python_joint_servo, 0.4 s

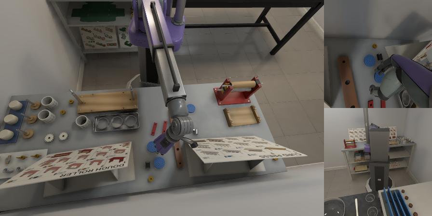R joints -21 89 223 -20 -83 59, 740 221 954, -29 11 -95, 74 -60 -30, 38, tips 15 21 122, 24 74 123, 7 74 123, -8 32 78, -18 32 70. Torso joints 696. Base. Camera 905 173 1705, -44 -1 -90, -16 99 7
arm.servo_j([-0.368, 1.548, 0.223, -0.342, -1.445, 1.025])
arm.gripper.move(0.038)
arm.move_thumb(0.015, 0.021, 0.122)
arm.move_index(0.024, 0.074, 0.123)
arm.move_middle(0.007, 0.074, 0.123)
arm.move_ring(-0.008, 0.032, 0.078)
arm.move_little(-0.018, 0.032, 0.070)
torso.move(0.696)
base.move(0.000, 0.000, 0.000)

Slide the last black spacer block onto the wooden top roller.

arm.servo_j([-0.337, 1.508, 0.252, -0.556, -1.418, 1.527])
arm.move_ring(-0.008, 0.031, 0.078)
arm.move_little(-0.018, 0.032, 0.071)
